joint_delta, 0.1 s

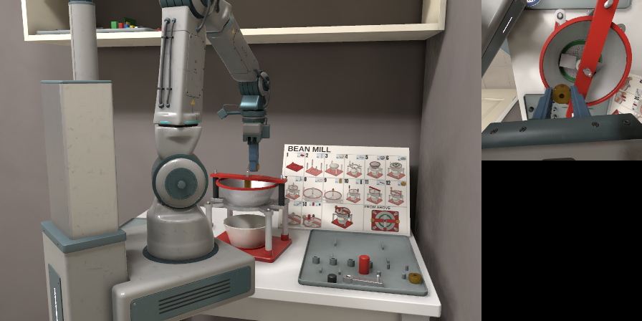R joints 24 1 49 127 -1 52 -110, 370 140 259, 0 -1 -100, 69 72 0, 29. Torso joints 488. Base. Camera -402 -861 495, 58 80 -17, 81 -59 0

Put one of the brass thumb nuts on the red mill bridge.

R457505535482500512377472 B500500500
